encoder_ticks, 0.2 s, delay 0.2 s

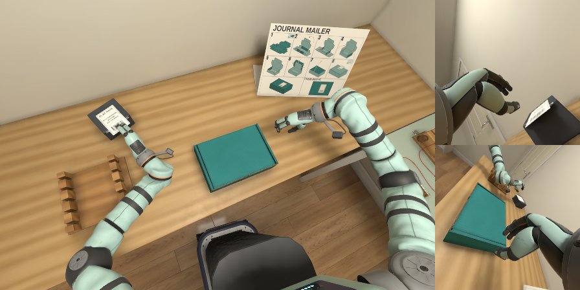R joints 45 54 -19 97 119 -93 -9, 509 -218 172, 3 9 -100, 31 94 10, 30, tips 13 18 104, 18 60 105, 3 60 105. L joints 51 49 -64 86 -11 -97 139, 650 326 141, 78 45 -43, -37 -22 -90, 26, tips 13 -20 104, 17 -59 105, 3 -58 105. Torso joints 246. Base. Camera 293 146 774, 33 -18 -93, -27 -96 9
2559,2664,1827,3153,3403,991,1943,30,13,18,104,18,60,105,3,60,105,2626,2605,1320,3028,1924,939,3634,26,13,-20,104,17,-59,105,3,-58,105,246,0,0,2048

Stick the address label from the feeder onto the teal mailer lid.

2562,2662,1825,3152,3402,991,1944,29,13,18,104,18,60,105,3,60,105,2626,2605,1320,3025,1924,942,3636,25,13,-20,105,17,-59,105,3,-58,105,246,0,0,2048
